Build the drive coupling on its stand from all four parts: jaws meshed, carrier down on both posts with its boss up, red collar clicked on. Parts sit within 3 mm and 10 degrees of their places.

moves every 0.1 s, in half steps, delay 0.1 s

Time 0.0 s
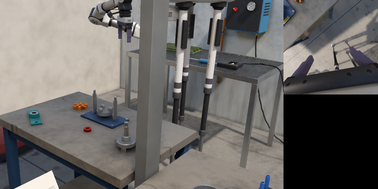C519 R479585721500600500455500590110e433561791

hold
B503501504
B513505514
B526510528
B539516542
B548521553
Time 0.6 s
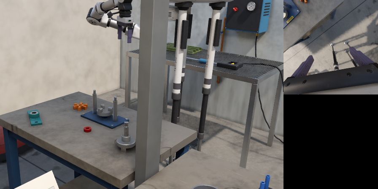C519 R479585712500600500451500587110e431561782

B556525561
B561527567
B562527569
B560527568
B556525562
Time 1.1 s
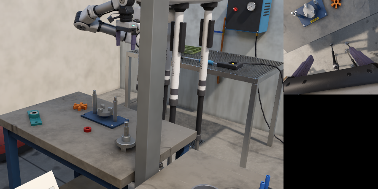C519 R483585668500600500433500574110e421561729

B549521554
B539516543
B527511530
B513506515
hold
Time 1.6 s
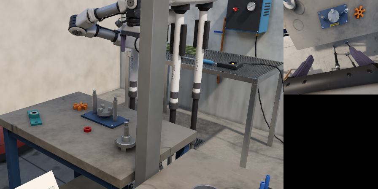C519 R492585638500600500422500563110e421561684

hold
hold
hold
hold
hold
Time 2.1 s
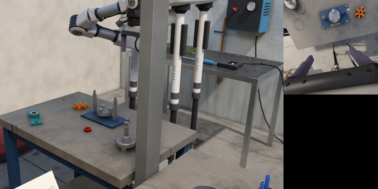C519 R493585638500600500422500563110e422561682

R485510504500504500486e494492530
R465524508500510500500e487486564
R441542515500518500500e485476606
R423554520500524500500e488476630
R412562522500528500500e488500626
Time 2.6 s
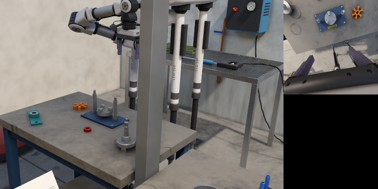C519 R487590640500600500426500568106e420559693

R409562522500530500500e487532603
R410564521500530500500e490544588
R410564521500530500500e503520594
R409564522499528502500e511510593
R409564522499528502500e511520583
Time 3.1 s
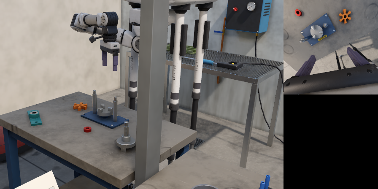C519 R462607645500600500448500585096e418563720

R410568521500528500500
R413572520500530500500
R419576519499530502500
R424580518499530502500
R431588515500528500500
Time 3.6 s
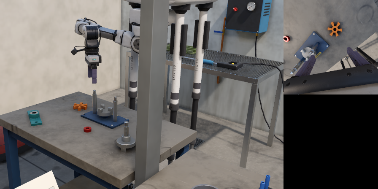C519 R440625651500600500471500596096e420572737

R439594514502528501500
R452598510501528503500
R465596508499528502500
R479580505499522502500
R491558503500514500500
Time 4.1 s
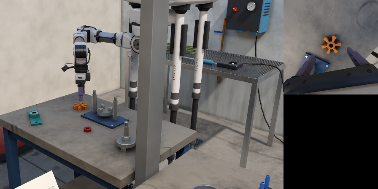C519 R427649653500600500495500600096e421583743

R497530501500508500500
hold
hold
hold
hold
R500516500
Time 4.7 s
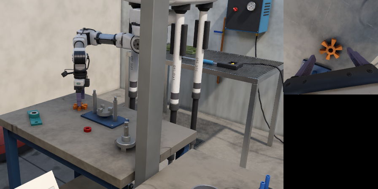C519 R427654654500600500500500600096e421587743

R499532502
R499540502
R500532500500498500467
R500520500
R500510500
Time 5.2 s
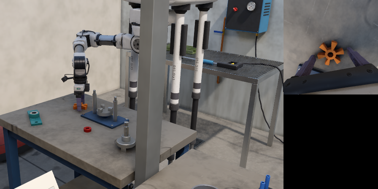C519 R427661654500600500499500600096e421590743

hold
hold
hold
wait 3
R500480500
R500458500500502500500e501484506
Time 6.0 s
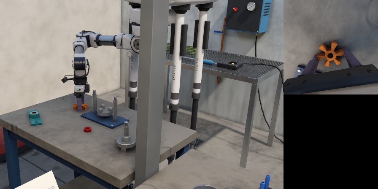C519 R427662654500600500499500600073e421590743

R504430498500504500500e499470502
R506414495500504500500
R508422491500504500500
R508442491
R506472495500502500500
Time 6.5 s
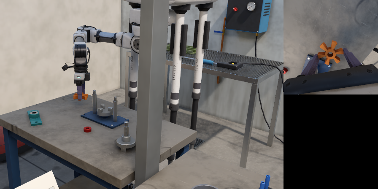C519 R428645653500600500502500600073e421583743

hold
R500500500
R500500500
hold
R501490498
R502474497
R512452486500502500500
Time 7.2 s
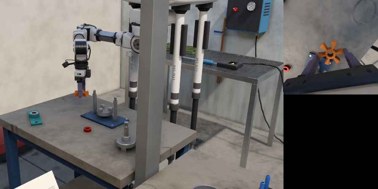C519 R429641652500600500503500600073e421580742

R529432472500504500500
R545424456500506500500
R559430443500506500500
R567442435501506498500
R572452431501504498500
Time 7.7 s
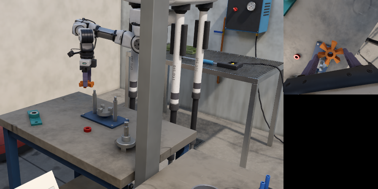C519 R438625643500600500507500600073e418571733

R573466429500504500500
R572484431500504500500
R565514438500506500500
R554544450
R541570462498504499500
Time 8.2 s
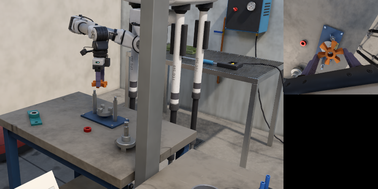C519 R456622626500600501511499599073e417564709

R527588475498504499500
R515588486
R507570493499504502500
R504542498
hold
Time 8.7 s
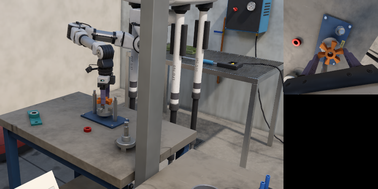C519 R461641621500600500514500599073e416572698

R499504502
hold
hold
R501506498
R499512497
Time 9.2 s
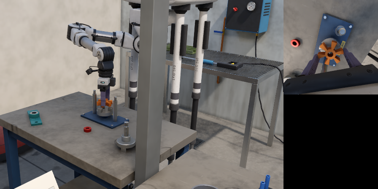C519 R461642621499600500514500599073e416573698

R499518497
R500518500e497516501
R502518501
R500518500
R500518500
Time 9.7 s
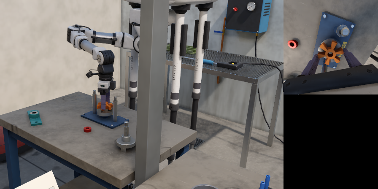C519 R461646621500600500515500599073e415576698

R500516500
R500510500
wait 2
R500502500500500500515
R500500500
hold
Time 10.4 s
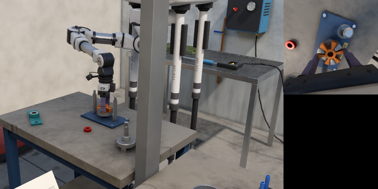C519 R461649621500600500514500599073e415578697

hold
hold
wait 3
R501480498500502500500
R501456496500506500460
R506428485500516500460
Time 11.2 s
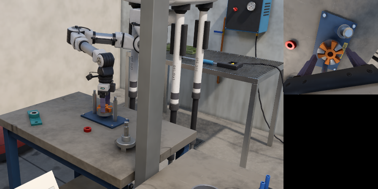C519 R461648621500600500515500599088e415577697

R512412469500526500460
R522414444500532500465
R529430423501534498500
R536452406501534498500
R539470395500532500500
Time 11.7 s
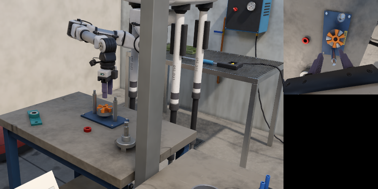C519 R465629611500600500535500593048e419567688

R540486394499532502500
R541494392499532502500
R541502392499534502500
R542506390499534502500
R541510392499534502500
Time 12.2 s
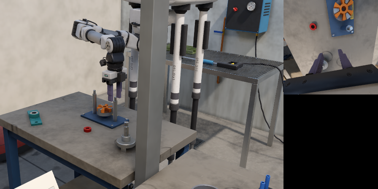C519 R475624584500600501560499580044e430564662

R541512392497532501500
R538516393497532501500
R536520399499530502500
R528524422499524502500
R519522448497518501500
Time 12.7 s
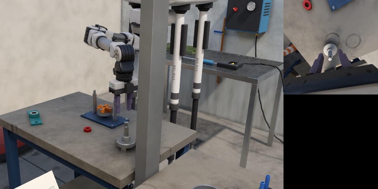C519 R485627558500600501580499560044e449568640

R505516475
hold
hold
R500500500500500500500
hold
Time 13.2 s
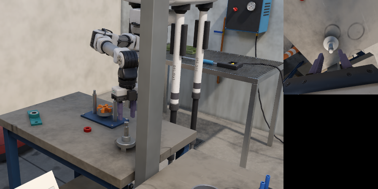C519 R487630551500600500585500553044e455571635

hold
R500512500
R499528502
R499550502
R500562500
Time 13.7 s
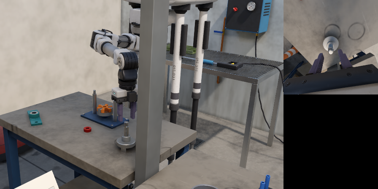C519 R488633551500600500585500553044e455572635

R502560501
R502548501
R500534500
R500526500500500500465
R500516500
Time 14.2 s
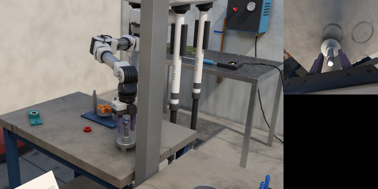C519 R488645551500600500585500553044e455578634

R500508500
hold
hold
hold
hold
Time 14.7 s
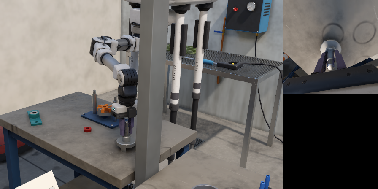C519 R488647551500600500585500553020e455579634

R500486500
R499474502
R496458509500496500500
R492450521500494500500
R485446536500490500500
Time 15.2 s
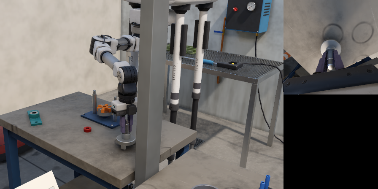C519 R487644552500600500585500553020e454577635

R480450547500488500500
R482460544500490500500
R487472532500494500500
R494484515
R498492506500498500500
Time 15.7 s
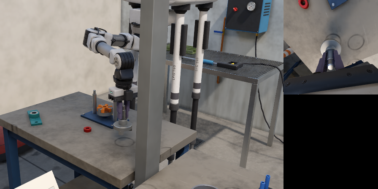C519 R484633561500600500580500560020e446570642

hold
hold
hold
R494488515500498500500
R486476534500494500500
R476458559500488500500
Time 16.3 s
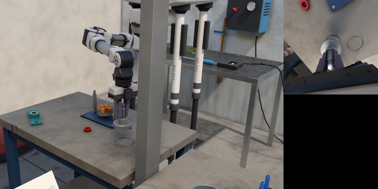C519 R483632562500600500579500561020e444570644

R469448576500484500500
R466440588500480500500
R465440593501480498500
R465438593501480498500
R462440593503482499500
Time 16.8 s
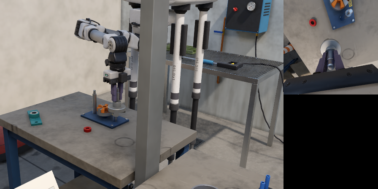C519 R477622579500600499571501570020e432562660

R461442595502480501500
R462450597500480500500
R463466599500480500500
R463486596501482498500
R466514584501484498500e472526583
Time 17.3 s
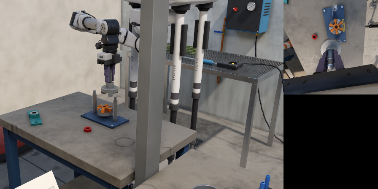C519 R466609605499600499557501582020e423556684

R472542568501484498500
R481572548500484500500
R490588532500482500500
R496580517502486501500
R498556506501490498500
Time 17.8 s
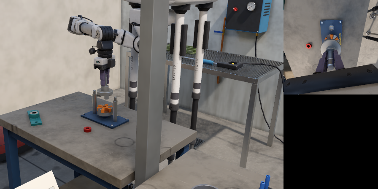C519 R460621620500600499545501589020e417565699

R499528502
R502508501500498500500
hold
hold
hold
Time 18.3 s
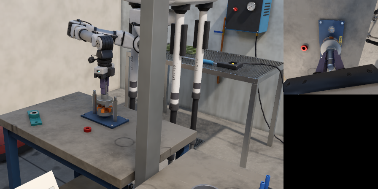C519 R460629621500600500541500591020e416569699

R499504502
R499510502
R499516502
R500516500
R500516500
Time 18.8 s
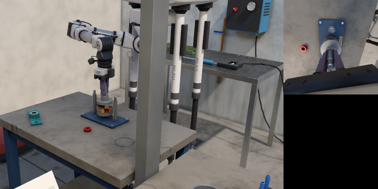C519 R460631621500600500541500591020e416570700

R500514500
R500514500
R500514500
hold
hold
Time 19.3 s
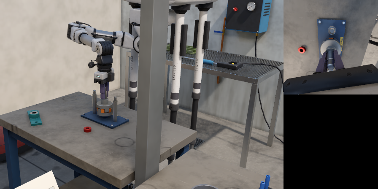C519 R460636621500600500541500591020e416572699

hold
hold
R500500500500500500522
hold
hold
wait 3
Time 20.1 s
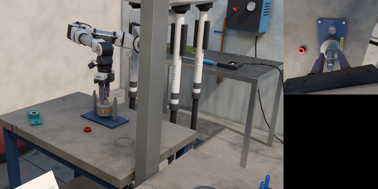C519 R460636621500600500541500591042e416572699

hold
R500482500
R499460502
R494432501500506500500
R486420500500512500530
R468428497500516500500
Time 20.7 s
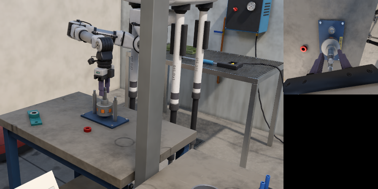C519 R459629621500600500542500591042e416569700

R447452495500516500500
R422482497501520498500
R403504496500522500500
R396524496500524500500
R397536494500524500500
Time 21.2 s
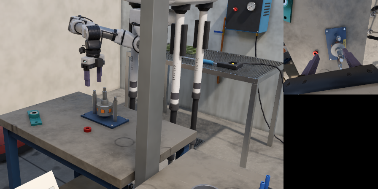C519 R445619620500600500556500583072e417565706

R397546494500526500500
R397550494499526502500
R399552495499526502500
R400552497501524503500
R401552495502524501500
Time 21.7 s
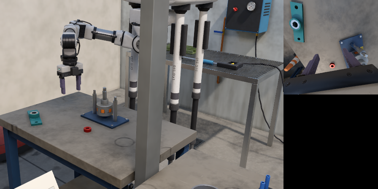C519 R419630619501600500572500569072e415572709

R402552493500524500500
R401552495499526502500
R401552495499524502500
R402550493499524502500
R407550494499524502500
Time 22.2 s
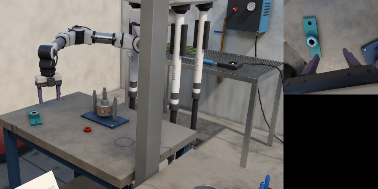C519 R394642618501600500586499552072e414579705

R425540496501520503500
R449528496501512503500
R473512496499506502500
hold
hold
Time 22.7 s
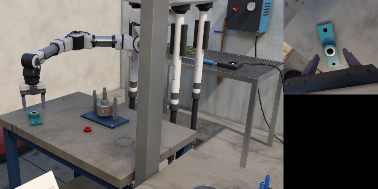C519 R378651617500600500592500539072e415584699

hold
hold
R500514500
R500528500
R500540500
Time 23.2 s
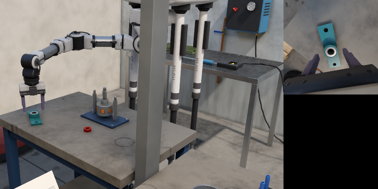C519 R377652617500600500592500539072e415585699

R500540500
R500536500
R500526500
R501514498
hold
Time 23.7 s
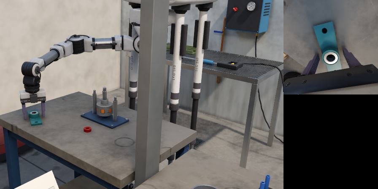C519 R377661617500600500592500539072e415589698

hold
R500500500500500500465
hold
R500502500
hold
hold
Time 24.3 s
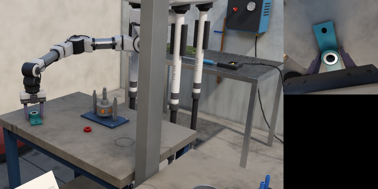C519 R377662617500600500592500539049e415590698

hold
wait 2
R500482500
R502460501500498500500
R519432501500492500500
R535420502500488500500
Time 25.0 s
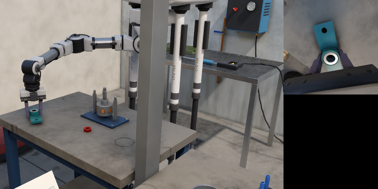C519 R378657617500600500592500540048e415588699

R542430502500490500500
R538452502500492500500
R523476502
R510492500
hold
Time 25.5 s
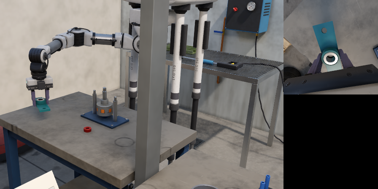C519 R386645618500600500589500546048e415580703

hold
hold
R512484501500498500500
R525470503500494500500
R549454503500490500500
R574450502500488500500
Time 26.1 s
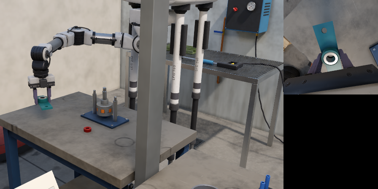C519 R389642618500600500587500548048e415579704

R593450503500486500500e501480523
R599452505501484498500e502480518
R600454506501484498500
R601454505501484498500
R603456503500484500500
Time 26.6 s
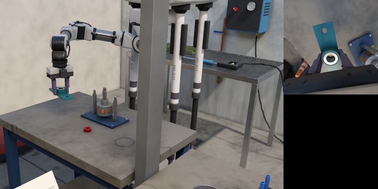C519 R412630619499600500581500559048e415573709

R604458504501484498500
R604460504501484498500
R604462504499484497500
R604464504498484499500
R604468504500486500500
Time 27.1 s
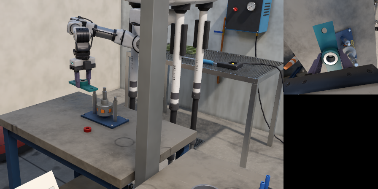C519 R435621620500600500573500569048e416566708

R601476505500486500500
R593486503501488498500
R565502504501490498500
R539514500
R514514500498496499500
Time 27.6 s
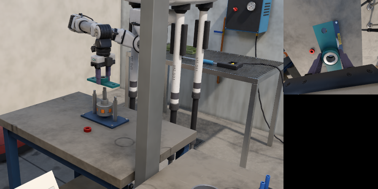C519 R459617621500600500564500577048e418562701

hold
hold
hold
hold
R500508500
R500520500
